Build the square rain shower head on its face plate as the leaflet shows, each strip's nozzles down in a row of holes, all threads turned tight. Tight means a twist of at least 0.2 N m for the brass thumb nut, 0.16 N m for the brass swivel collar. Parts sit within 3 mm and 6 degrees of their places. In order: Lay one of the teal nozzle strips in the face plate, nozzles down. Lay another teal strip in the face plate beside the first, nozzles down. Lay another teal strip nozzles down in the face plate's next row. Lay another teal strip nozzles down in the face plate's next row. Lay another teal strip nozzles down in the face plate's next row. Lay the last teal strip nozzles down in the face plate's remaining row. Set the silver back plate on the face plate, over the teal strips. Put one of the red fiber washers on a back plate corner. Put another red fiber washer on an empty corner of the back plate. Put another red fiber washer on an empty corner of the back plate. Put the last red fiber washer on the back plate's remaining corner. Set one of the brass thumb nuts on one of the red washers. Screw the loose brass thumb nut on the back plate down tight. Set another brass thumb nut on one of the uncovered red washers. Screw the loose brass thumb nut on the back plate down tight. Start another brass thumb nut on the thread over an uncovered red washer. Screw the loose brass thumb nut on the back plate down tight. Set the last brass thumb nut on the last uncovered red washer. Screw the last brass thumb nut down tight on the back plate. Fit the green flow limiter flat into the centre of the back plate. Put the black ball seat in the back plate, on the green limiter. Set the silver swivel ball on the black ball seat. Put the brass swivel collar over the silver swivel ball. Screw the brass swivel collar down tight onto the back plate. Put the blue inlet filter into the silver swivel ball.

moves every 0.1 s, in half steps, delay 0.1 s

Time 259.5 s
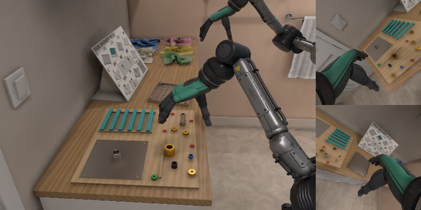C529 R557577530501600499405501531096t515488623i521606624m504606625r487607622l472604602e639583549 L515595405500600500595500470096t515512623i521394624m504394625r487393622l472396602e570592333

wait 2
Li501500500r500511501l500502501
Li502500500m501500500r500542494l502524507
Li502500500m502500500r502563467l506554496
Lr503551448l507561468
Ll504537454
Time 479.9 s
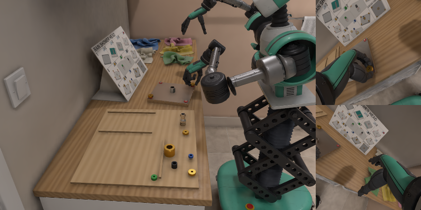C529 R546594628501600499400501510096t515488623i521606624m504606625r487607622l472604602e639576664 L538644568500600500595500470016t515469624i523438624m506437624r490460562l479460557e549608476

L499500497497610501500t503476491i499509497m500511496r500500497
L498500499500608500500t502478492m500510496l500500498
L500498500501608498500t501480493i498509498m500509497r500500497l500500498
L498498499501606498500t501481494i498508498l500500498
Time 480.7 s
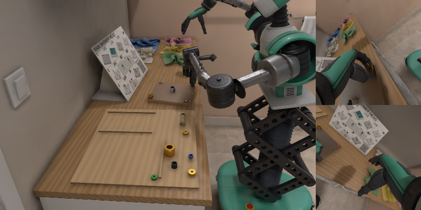C529 R546594627500600500400501510096t515488623i521606624m504606625r487607622l472604602e639576665 L538644568499600499470499405018t517469624i524436625m506436624r491460558l479461553e550604466

L502500501501470498500t499501500i500499500m500498500
L503500499500418500500t499501499i500498499
L503498499500404500500i500499500e514520473
L502498501500400500500e515542495
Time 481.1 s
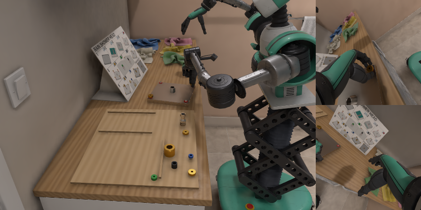C529 R546594627501600500400501510096t515488623i521606624m504606625r487607622l472604602e639576664 L538644567500600499513499401022t516471623i524434624m506434624r491460559l479460554e551605461

L501500503500394500500
L501500503500390500500i500502500
L499500502500390500500
L500500500497390501500t499499501i500501501m501502501r499500507l500500506e489506584
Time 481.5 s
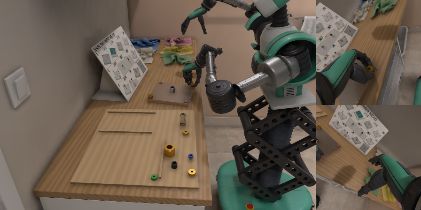C529 R546594628501600500400501510096t515488623i521606624m504606625r487607622l472604602e639576665 L538644568501600501580500441022t515472623i524436625m506434625r491460559l479460554e552611469

L500500500497388501500t500499500i499499500m501500500e487492599
L499498502497402501500t501483495i498507498m500508497r500499503l500500503e485474591
L502498501497444501500t504468487i497516494m499515493r500499498l501500498
L500498500t505465485i498518494m499517493r500500497
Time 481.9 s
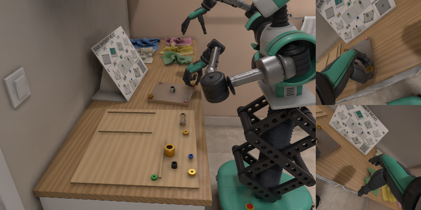C529 R546594628501600500400501510096t515488623i521606624m504606625r487607622l472604602e639576665 L538644568500600501600500500018t514470623i523437624m506436624r490460565l478461559e549609483

Lt505468486i498515495r500500497l501499497
Lt503476491i499510497m500512495r500500497
L499500497497514501500t501480493i498507498m500509497l500500498e494480487
L499500497498554499500t501481494m500508497r500500497l500500498e491466445
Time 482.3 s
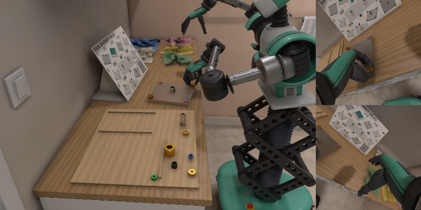C529 R546594628501600500400501510096t515488623i521606624m504606625r487607622l472604602e639576665 L538644568500600500600500499016t516469624i524439625m506437625r490460560l479460555e549607484

L500500496498592499500t500484495i499506498m500507497l500500498
L500500496500608500500t499488497i500504499m500505498r500499497l500499498
L502500497501610498500t499490497i500504499m500504498l500499498e510482410
L502500497501608498500t499491498l500499498
